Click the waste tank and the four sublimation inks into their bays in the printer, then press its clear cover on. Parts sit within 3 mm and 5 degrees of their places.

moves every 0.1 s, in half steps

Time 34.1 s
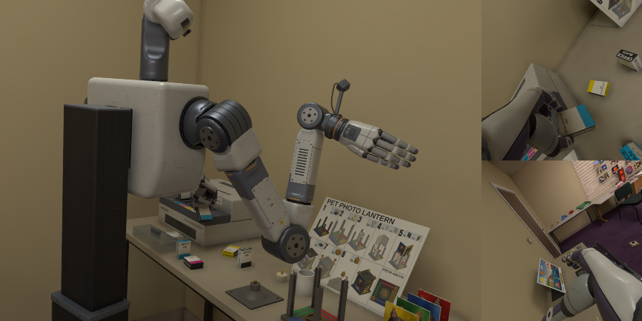C509 R596526511593536509510500400096t515488623i521606624m504606625r487607622l472604602e535590520 L473610671482595524415497448027t514482624i515424625m506455563r490458556l478459551e387587620

L478470608533498520500
L478472608533498520500
L476474607536498520500
L475476608536498520500
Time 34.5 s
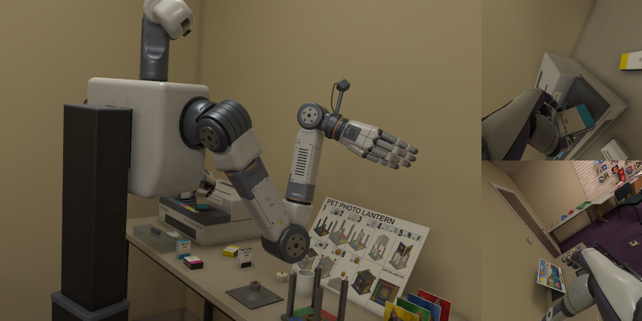C509 R596526510593536509510500400096t515488623i521606624m504606625r487607622l472604602e535590520 L468604692469584544416497446027t514482624i515424625m506455563r490458556l478459551e389582628

L473478610533498520500
L473482610533498520500
L471486610533498520500
L471492610533500520500
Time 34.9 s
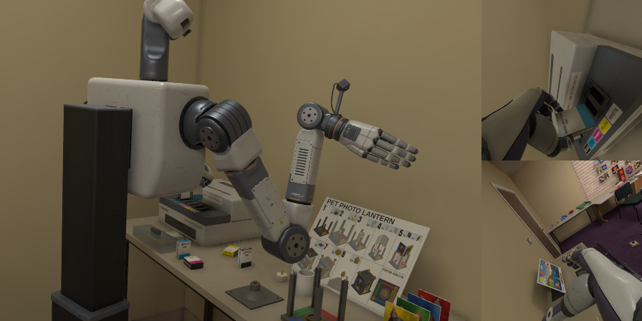C509 R596526510593536509510500400096t515488623i521606624m504606625r487607622l472604602e535590520 L462600714458568560417498444027t514482624i515424625m506455563r490458556l478459551e391577633

L469502608533498520500
L469516606533498520500
L474534586529500516500
L480550559519500509500
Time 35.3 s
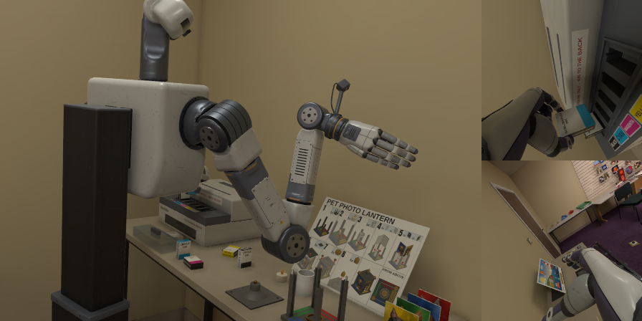C509 R596526510593536509510500400096t515488623i521606624m504606625r487607622l472604602e535590520 L456601735449548572418499443027t514482624i515424625m506455563r490458556l478459551e396575636

L489550529t502485497r500499499
L496530510
hold
L500500497500502500500
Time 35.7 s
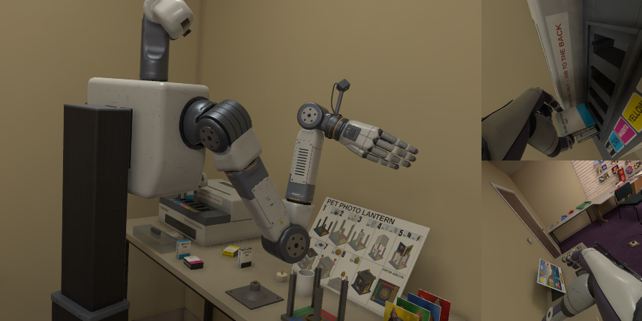C509 R596526511593536509510500400096t515488623i521606624m504606625r487607622l472604602e535590520 L455608739449544573418500443027t515482624i515424625m506455563r490457556l478459551e399576635

hold
hold
L500502500
L500506500
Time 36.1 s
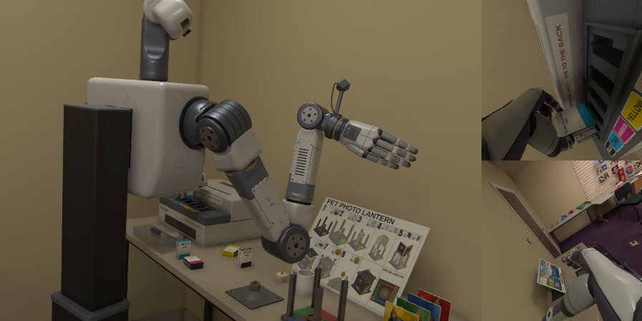C509 R596526511593536509510500400096t515488623i521606624m504606625r487607622l472604602e535590520 L455608739449544574418500443027t515482624i515424625m506455563r490457556l478459551e398576635

L500510500
L500512500
L497512500
L499512499
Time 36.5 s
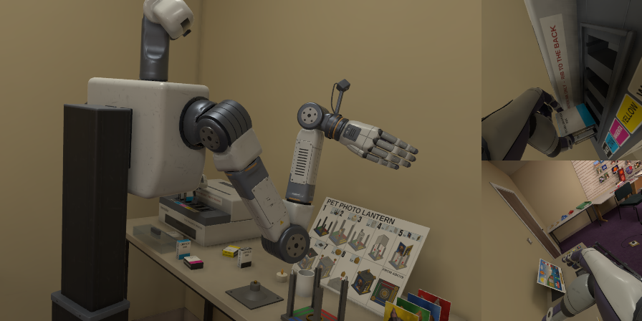C509 R596526510593536509510500400096t515488623i521606624m504606625r487607622l472604602e535590520 L454610739449544574418500443027t515482624i515424625m506455563r490457556l478459551e399576635

L499512499
L500514500
L500514500
L500514500
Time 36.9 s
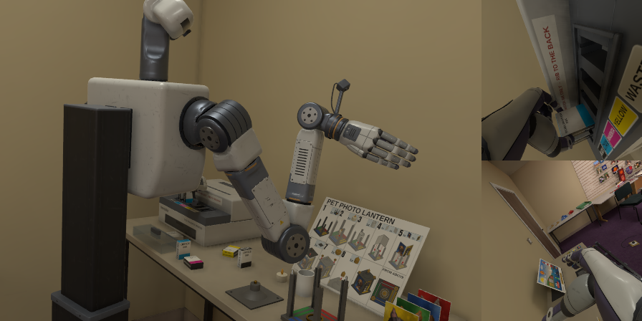C509 R596526510593536509510500400096t515488623i521606624m504606625r487607622l472604602e535590520 L454612739449544574418500443027t515482624i515424625m506455563r490457556l478459551e400577634

L500512500
L500512500
L501510499
Lt499485497
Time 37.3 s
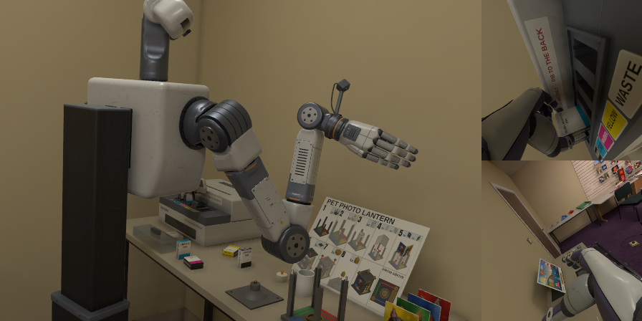C509 R596526510593536509510500400096t515488623i521606624m504606625r487607622l472604602e535590520 L454614739449544574418500443027t515482624i515424625m506455563r490457556l478459551e400578634

hold
hold
hold
Lt500493499i501508499
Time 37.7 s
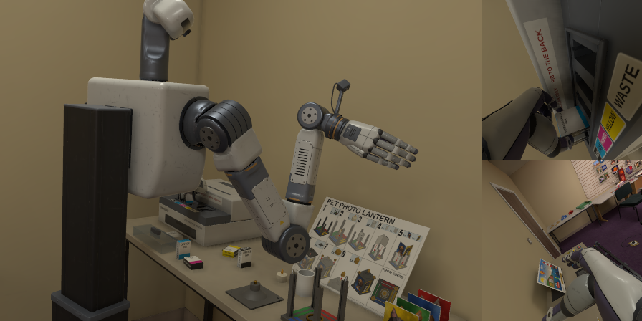C509 R597526510593536509510500400096t515488623i521606624m504606625r487607622l472604602e535590520 L455615739449544574418500443028t514482624i514423625m506455563r490457556l478459551e401578634

Lt501500500i500501500
Lt500502500i500498500
L499500501t500504500i500496500
Lt501508500i501493500m500501503r500501502l500501502
Li501493500m500501507r500503503l500501504
Li501496500m500502507r500502506l500501503
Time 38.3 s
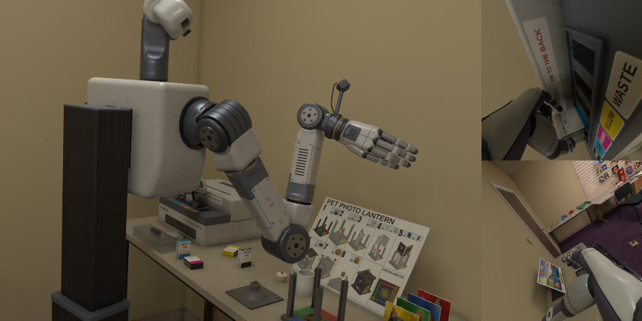C509 R596526511593536509510500400096t515488623i521606624m504606625r487607622l472604602e535590520 L454615739449544574418500443038t514489624i515417625m506456566r490459558l478459553e400578634

Lm500501507r500501504l501501505
Lm500500505l501501504
Lr500500502l501501504
Lr500500502
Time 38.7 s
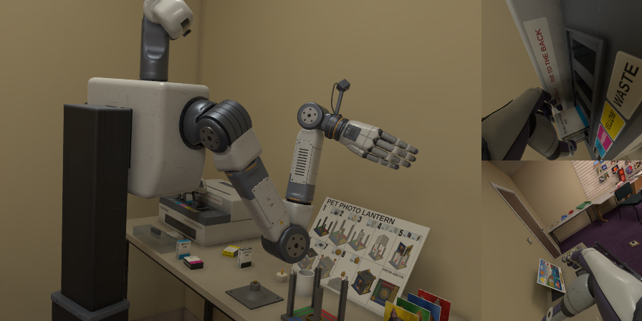C509 R596526510593536509510500400096t515488623i521606624m504606625r487607622l472604602e535590520 L454615739449544574418500443040t515491624i515415625m506456573r490460562l479461558e400578634

L500498500m500500501r500500502
L501482493r500500502
L502454480499500499500r500500502l500500501
L506444453493502496500r500500502
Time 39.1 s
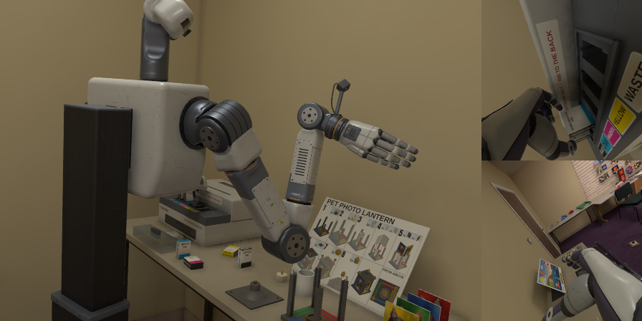C509 R597526511593536509510500400096t515488623i521606624m504606625r487607622l472604602e535590520 L455610736449545574417500444040t515491624i515415625m506457574r490460565l478461560e398577634

L509458421490502493500
L513486394487502493500t500503500i500497500
L515508385487502493500
L517522384487502493500e465524464
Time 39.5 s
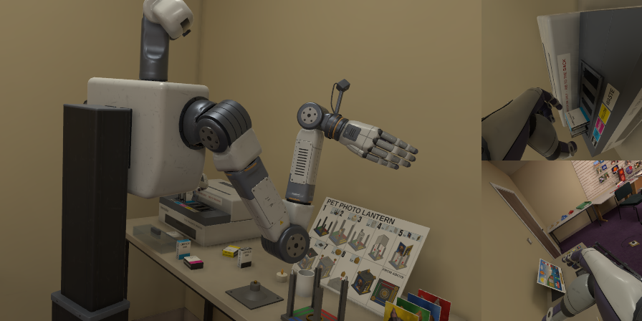C509 R596526510593536509510500400096t515488623i521606624m504606625r487607622l472604602e535590520 L457607717453553571416499445044t515493624i515413625m506457574r490460566l478461560e389580629

L517530384488502492500e469524463
L517534384487502490500
L517536386486502492500
L517538386486502492500
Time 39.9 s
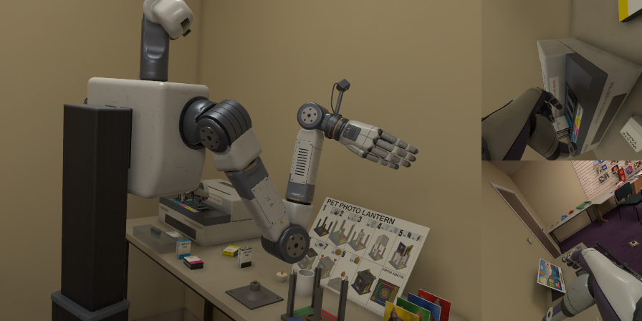C509 R596526510593536509510500400096t515488623i521606624m504606625r487607622l472604602e535590520 L460614695458562567415499447044t515494624i515413625m506457574r490460566l478461560e384585622

L517538386487502493500
L515540388487500493500
L517540389487502493500
L517542389488502492500
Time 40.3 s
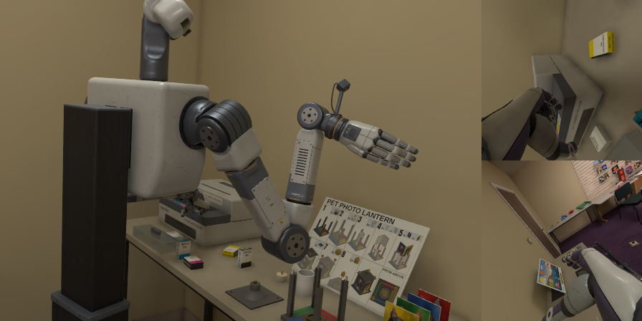C509 R597526510593536509510500400096t515488623i521606624m504606625r487607622l472604602e535590520 L464622673462569562414499448044t515494624i515413625m506457574r490460566l478461560e382591612

L517542389487502490500
L517542392486502492500
L517544392486502492500e496520449
L517546392487502493500
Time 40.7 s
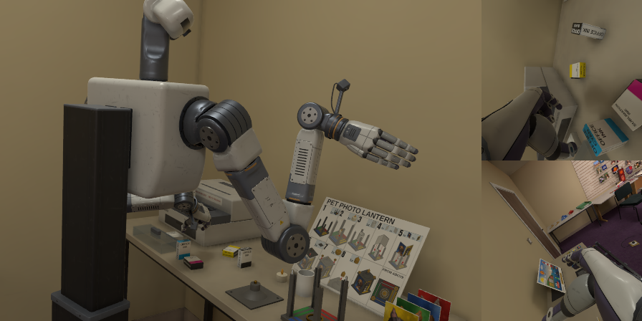C509 R596526510593536509510500400096t515488623i521606624m504606625r487607622l472604602e535590520 L467630651467576556414500449044t515494624i515413625m506457574r490460566l478461560e380595601

L517546395488502492500
L516544405490502493500
L513542419490502493500
L508532445
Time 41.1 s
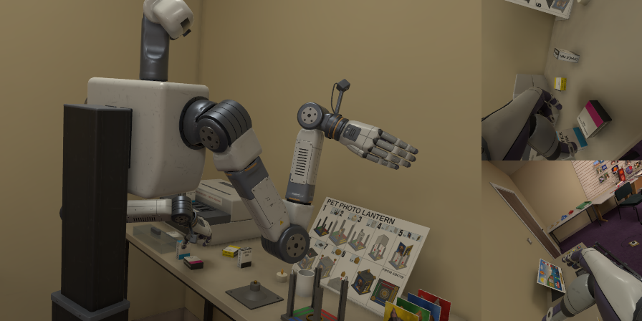C509 R596526510593536509510500400096t515488623i521606624m504606625r487607622l472604602e535590520 L470639634471581551413500451044t515494624i515413625m506457574r490460566l478461560e380599591

L503518473496500499500
hold
hold
hold
L496516507
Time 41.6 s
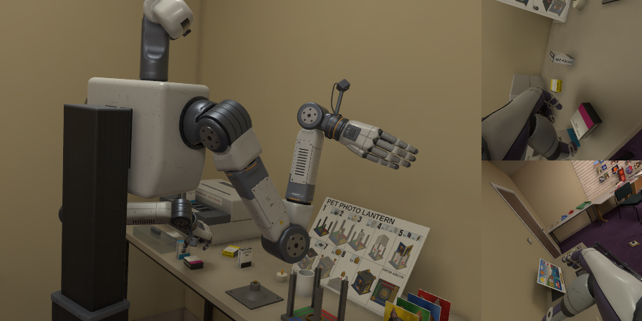C509 R596526511593536509510500400096t515488623i521606624m504606625r487607622l472604602e535590520 L470640632471582550413500450044t515494624i515413625m506457574r490460566l478461560e380599589

L493532513
L491542516500502500500
L492542514
L493538513
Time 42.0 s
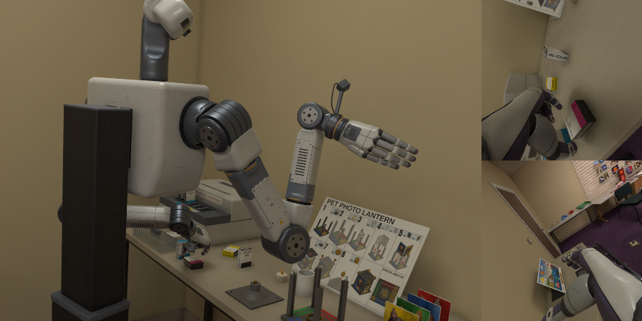C509 R596526510593536509510500400096t515488623i521606624m504606625r487607622l472604602e535590520 L469647634472582550413500451044t515494624i515413625m506457574r490460566l478461560e379599589

L495532511499500499500t501494500i500506500
L495526509
L495522509t500494500i500506500
L496514504t500496500i500506500
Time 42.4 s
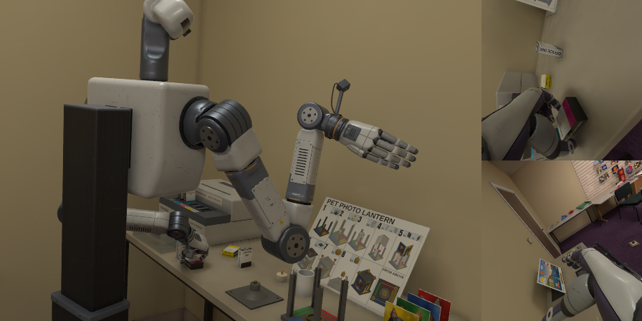C509 R597526510593536509510500400096t515488623i521606624m504606625r487607622l472604602e535590520 L468653636472582550413500451036t515489624i515418625m506457574r490460566l478461560e379598589

Lt500496500i500505500
Li500505500
Lt500496500i500505500
Lt500500501i500501500
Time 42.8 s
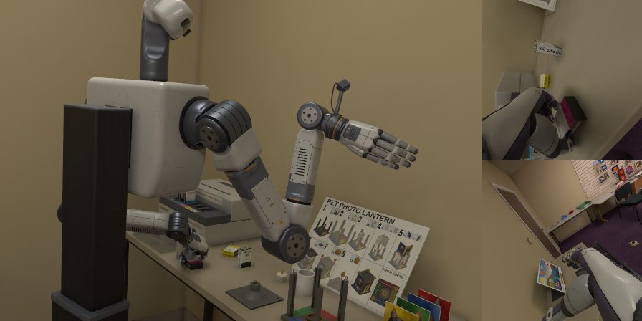C509 R596526510593536509510500400096t515488623i521606624m504606625r487607622l472604602e535590520 L468653636472582550413500451031t515486624i515423625m506457574r490460566l478461560e379598589

Lt500494500i500506500m500500499r500500499l501500499
Lt501488499i501511499m500500497r500500497l501500497
Lt502483497i502515497
Lm500500497r500500497
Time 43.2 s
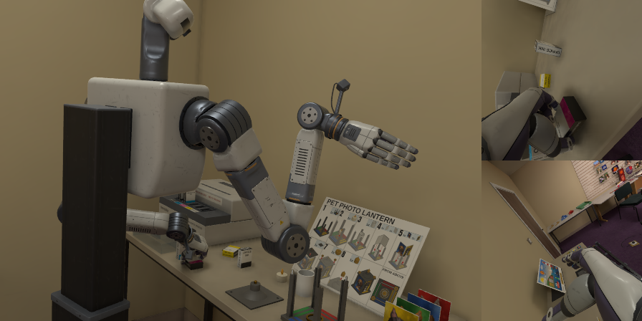C509 R596526510593536509510500400096t515488623i521606624m504606625r487607622l472604602e535590520 L468653636472582550413500451028t515484624i515425625m506457571r490460563l479461557e379598589

Lt502483497i502516497m500500497r500500497l501500497
Lt501483497m500500497
L500496500m500500497r500500497
L500474500m500500497r500499497l500500498e497496511
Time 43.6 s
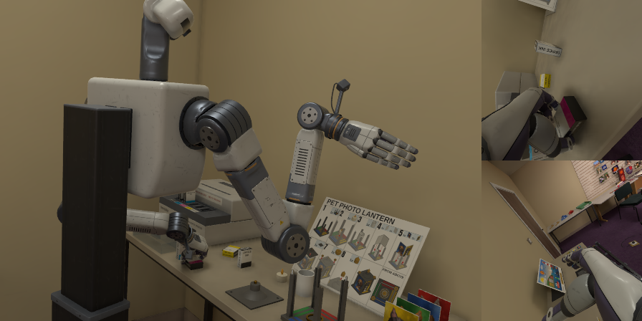C509 R596526510593536509510500400096t515488623i521606624m504606625r487607622l472604602e535590520 L468653636472582550413500451028t515483624i516425625m506456568r490460560l479461555e379598589

L501448501
L501426501m500500497r500499498l500500498
L500422500
L500444500m500499497r500499498l500499498
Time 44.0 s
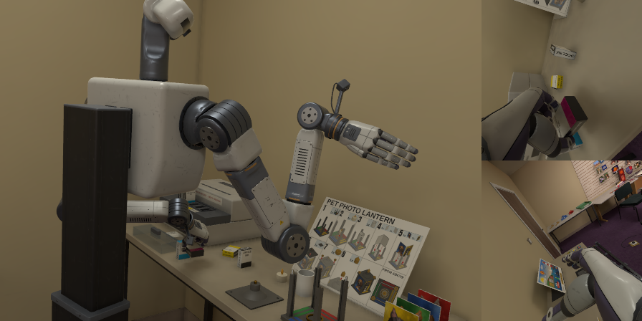C509 R596526510593536509510500400096t515488623i521606624m504606625r487607622l472604602e535590520 L468640636472582550413500451028t515483624i516425625m506456565r490459558l479461553e377597592

hold
hold
Lt502483497m500499499r499499499l500499499
hold
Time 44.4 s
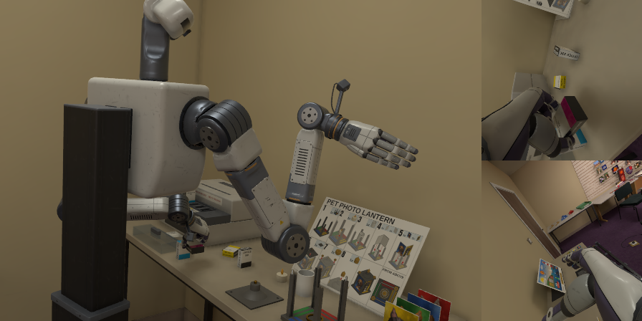C509 R597526511593536509510500400096t515488623i521606624m504606625r487607622l472604602e535590520 L468638636472582550413500451028t515483624i516425625m506455563r490458556l478459551e377597592

L500480503t501487498i500511498r499498499l500499500
L502444507501498501500t500490499i500509499l500499500
L501416528501496501500t500493499i500506499m500500501r500499500
L499408554t500494500i501505500m500501502r500501501l501500501e515490548
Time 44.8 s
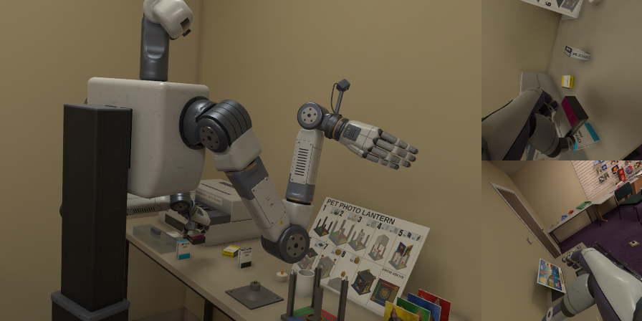C509 R596526510593536509510500400096t515488623i521606624m504606625r487607622l472604602e535590520 L468627639471582550413500450029t516484624i515425625m506455563r490457556l478458551e378597594

L494418582500496500500t500495500i501504500m500501503r500501503l501501502e513482562
L491430599501496501500t500495500m500501503r500501503l501501503e512478566
L490442609501494501500t500496500i500504500m500501504r500501503e510476565
L488452612i500503500r500501503l501501503
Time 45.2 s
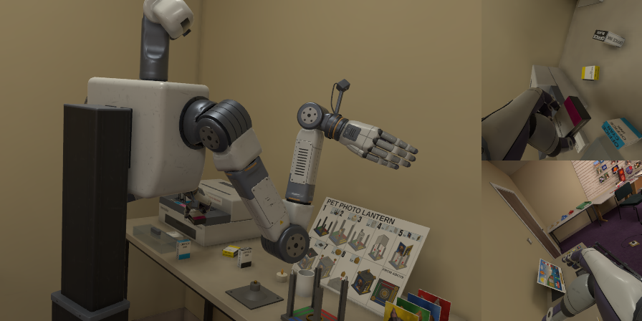C509 R596526511593536509510500400096t515488623i521606624m504606625r487607622l472604602e535590520 L466614658469581549415500447029t515485625i515424626m506456567r490458559l478459554e381593606

L488458615501496501500m500500503r500501503
L489462616503496500500t500496499m500500502
L489464619503494500500t500497499m500500502r500500502l500500501
L488468618m500500502l500500501
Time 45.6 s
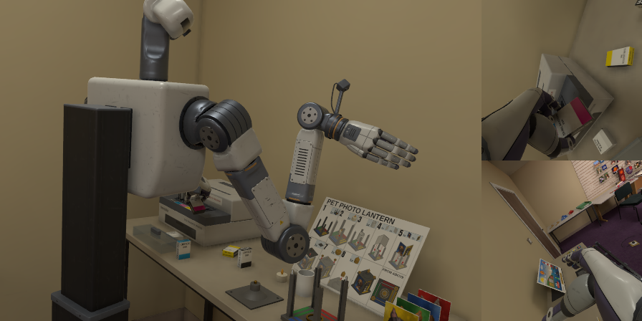C509 R596526510593536509510500400096t515488623i521606624m504606625r487607622l472604602e535590520 L464607681467581549417500445030t515485624i515424626m506456570r490459562l479460556e383588617

L486472619500496500500
L488474618500496500500i500503500
L488474621503496500500m500500501l500500501
L489476619503496500500r500501501
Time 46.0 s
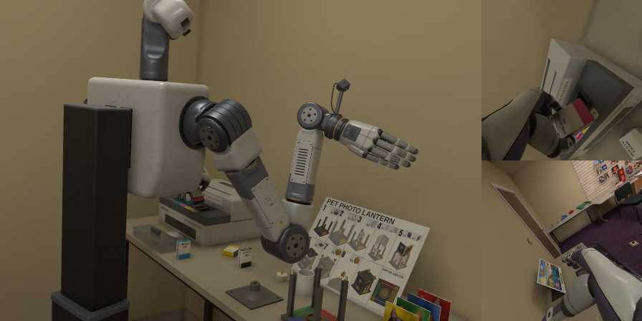C509 R596526510593536509510500400096t515488623i521606624m504606625r487607622l472604602e535590520 L461602704466580549418500443030t515485624i515424626m506456571r490459563l478460557e388582627

L489478619503496500500t499497500
L493480615
L496488603503498500500
L500494591
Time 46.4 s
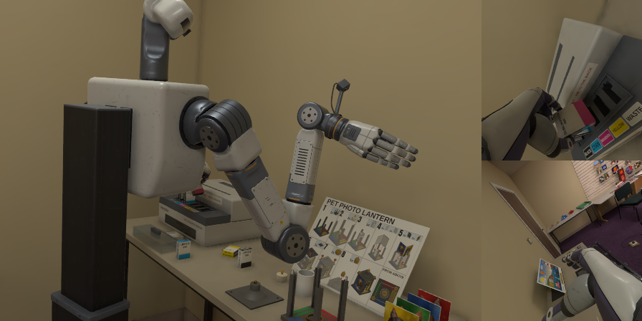C509 R596526511593536509510500400096t515488623i521606624m504606625r487607622l472604602e535590520 L460599725464580548419500441030t515485624i515424626m506456571r490460564l478460558e395575635

L502500562
L501500531500500500500
hold
L500500497
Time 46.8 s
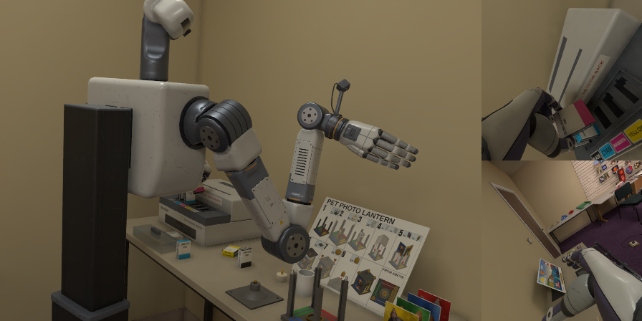C509 R597526511593536509510500400096t515488623i521606624m504606625r487607622l472604602e535590520 L460599731464580548419500441030t515485624i515424626m506456571r490460564l478460558e399572638

hold
L500500500499500499500
L500498503491500492500i500502499
L499496504483500486500
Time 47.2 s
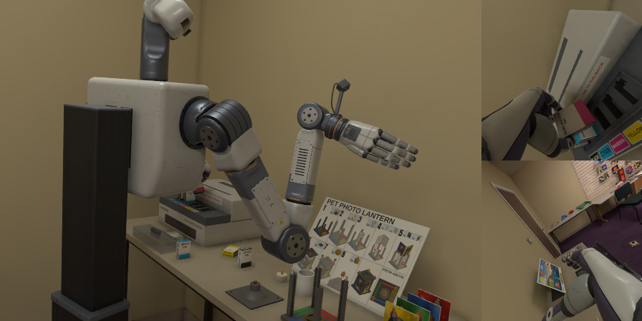C509 R597526510593536509510500400096t515488623i521606624m504606625r487607622l472604602e535590520 L460599731467583546419500441030t515485624i515424626m506456571r490460564l478460558e399572638

L496494504474500481500
L496494504473500480500
L496494504471500478500
L496494504471500478500
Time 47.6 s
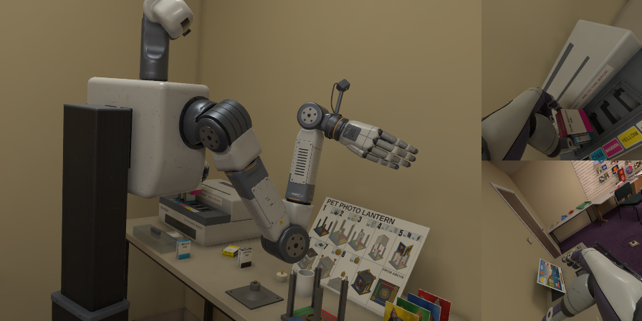C509 R596526510593536509510500400096t515488623i521606624m504606625r487607622l472604602e535590520 L460599731478593529419500441030t515485624i515424625m506456571r490460564l478460558e400568641

L496496504474500481500
L499496504477500484500
L497498503480500486500t501498500
L497496503483500486500m500500501
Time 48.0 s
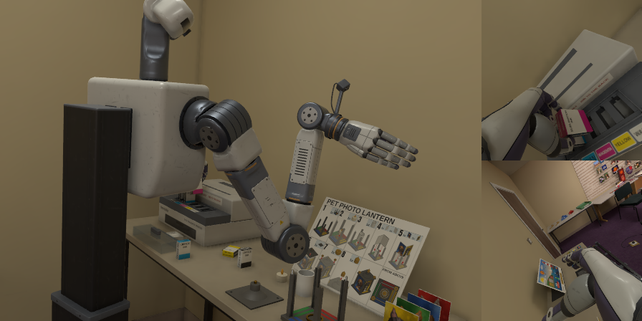C509 R596526510593536509510500400096t515488623i521606624m504606625r487607622l472604602e535590520 L460598732489598515419500441030t515485624i515424625m506456571r490460564l478460558e403565643

hold
hold
L501500499
hold
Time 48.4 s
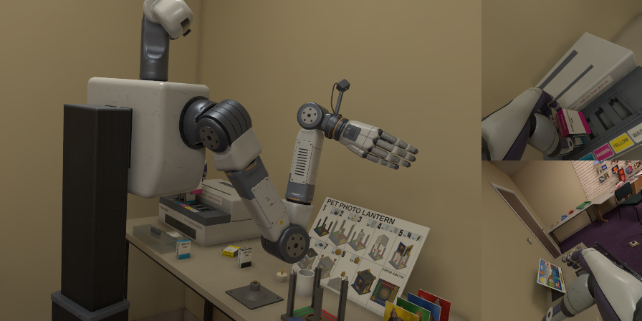C509 R596526510593536509510500400096t515488623i521606624m504606625r487607622l472604602e535590520 L460598732491599512419500441030t515485624i515424625m506456572r490460564l478460558e403564644

hold
hold
hold
L500510500504496504500t500493499i501506499
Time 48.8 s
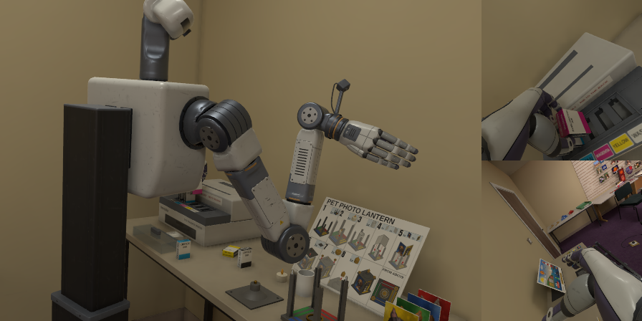C509 R596526510593536509510500400096t515488623i521606624m504606625r487607622l472604602e535590520 L460598732491599512420500441030t515485624i515424625m506456572r490460564l478460558e403564644

L501522501507492510500t500488498i501512498m500500498r500499499l501500499
L501532501510490512500t500482497i502517497m500500497r500500497l501499498
L503530503513492512500m500500497
L501532501512492511500m500500497r500500497l500500498
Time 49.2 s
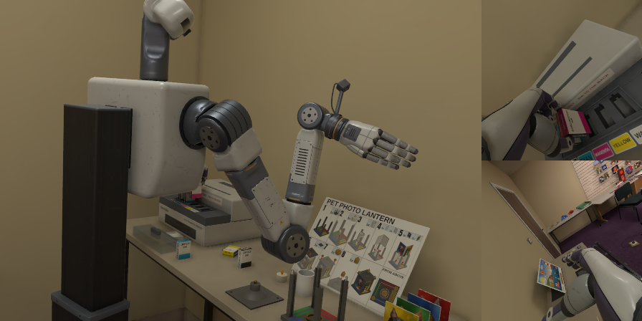C509 R597526510593536509510500400096t515488623i521606624m504606625r487607622l472604602e535590520 L460604732483597518423499436027t515483624i515425625m506456569r490460561l479459556e404566642

L501530499509494508500m500500497r500500497l500500498
Lm500500497l500500498
L501508499m500500497r500499497l500499498
L500500500
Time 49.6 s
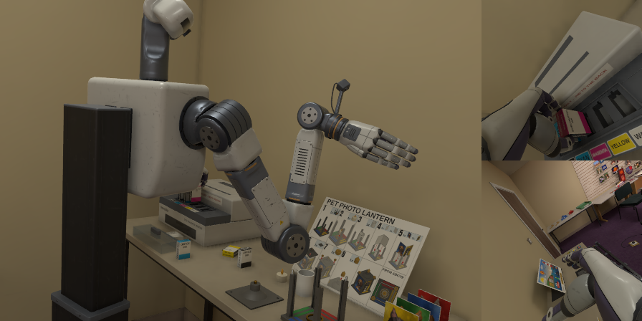C509 R596526510593536509510500400096t515488623i521606624m504606625r487607622l472604602e535590520 L460607732480596521425498434027t515483624i515425625m506456566r490459558l478459553e404568641

Lt501483497m500500497l500499498
hold
L500502500m500499498r500499499
L500508500
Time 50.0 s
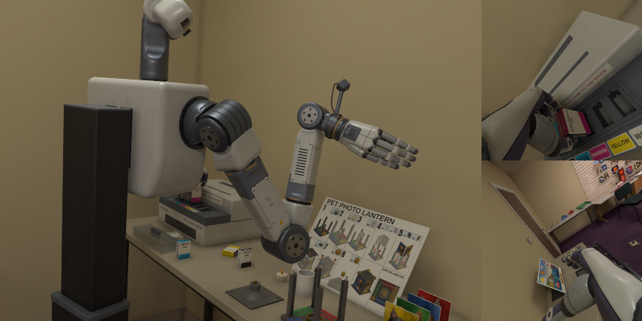C509 R596526510593536509510500400096t515488623i521606624m504606625r487607622l472604602e535590520 L460607732480596521425498434028t515483624i515425625m506456563r490458557l478458552e404568641

L499512499503498500500
L499514499
L499512499
L500510500
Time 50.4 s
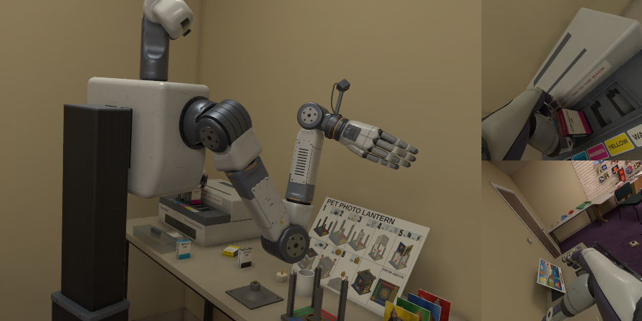C509 R596526510593536509510500400096t515488623i521606624m504606625r487607622l472604602e535590520 L459610732480596522425499434028t515483624i515425625m506455563r490458556l478458551e404570640

L500512500
L500514500
L500514500
L500514500
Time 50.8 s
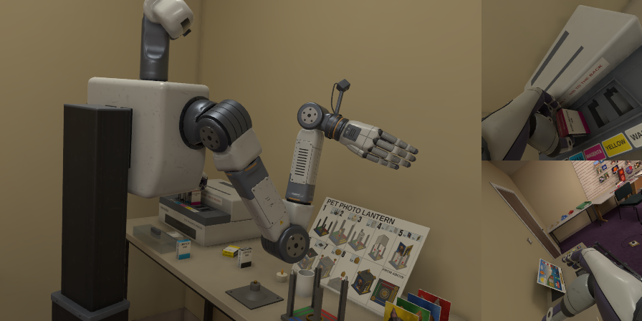C509 R597526510593536509510500400096t515488623i521606624m504606625r487607622l472604602e535590520 L460612732480596522425499434028t515483624i515425625m506455563r490458556l478458551e404570640

L500512500
L500510500
L500506500
hold
hold
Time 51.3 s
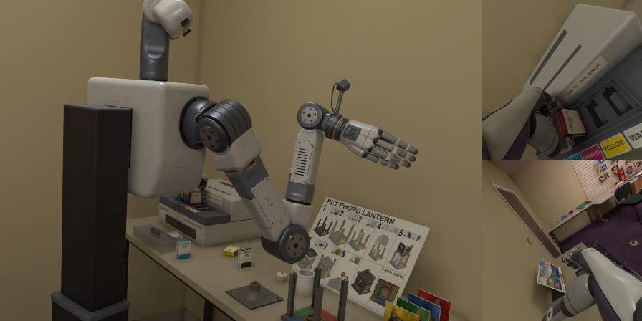C509 R596526510593536509510500400096t515488623i521606624m504606625r487607622l472604602e535590520 L460614732480596522425499434028t514483624i515425625m506455563r490458556l478458551e404570640

Lt502489499i501511499
Lt500497500i500502500
Lt500502500i500499500
Lt500504500i500497500
Lt500507500i500494500m500500501r500500501l500500501
Lt500507500i500492500m500501505r500501502
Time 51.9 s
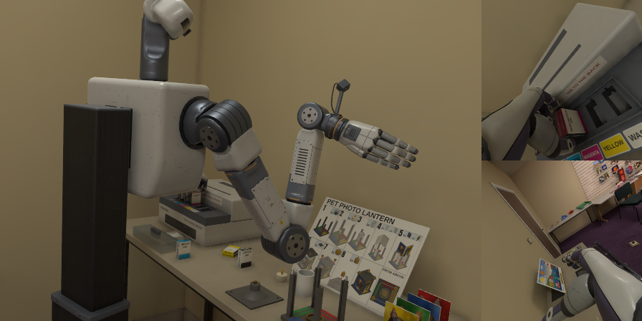C509 R596526510593536509510500400096t515488623i521606624m504606625r487607622l472604602e535590520 L460614732480596522425499434036t514488624i515420625m506455563r490458557l478458552e404570640

Lt501504500i500494500m500502507r500502506l501503503
L500498500m500502508r500500505l500501503
Lm500500506r500501503l501503504
L500498500m500499504r500500502l500501505
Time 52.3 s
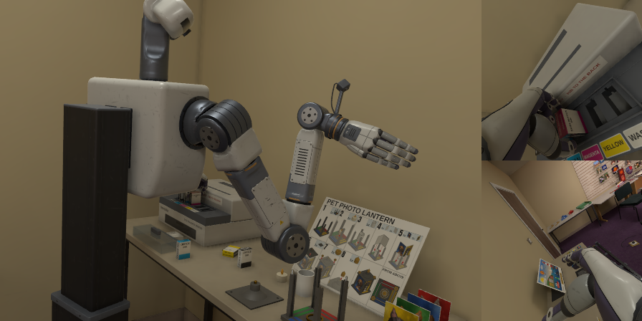C509 R596526510593536509510500400096t515488623i521606624m504606625r487607622l472604602e535590520 L460614732480596522425499434040t515491624i515416625m506457572r490459562l478461556e404570640

L501488499500496500500r500500502
L507458490496488502500r500500502
L516436480493478504500m500500501r500500502
L527438462490468507500r500500502
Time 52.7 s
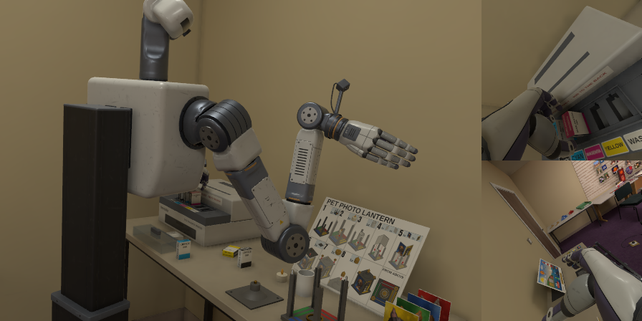C509 R596526511593536509510500400096t515488623i521606624m504606625r487607622l472604602e535590520 L461606730477596517432496427040t515491624i515416625m506456574r490460565l478461559e405569640

L537462447492462509500t500503500i500497500
L542484438496458507500
L542500435500456506500
L541510434502456504500
